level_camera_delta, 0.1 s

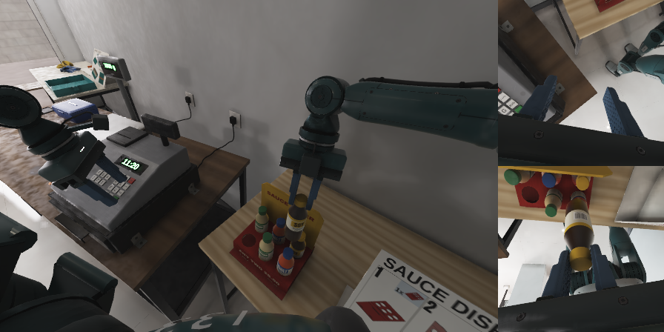R 109 322 274, -12 96 -27, 92 0 -39, 25. L -300 321 308, 33 94 7, 17 2 -98, 61. Base. Camera 627, 0 64 77, 100 0 0

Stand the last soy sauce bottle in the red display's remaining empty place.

R453499524500540500493 L500500500
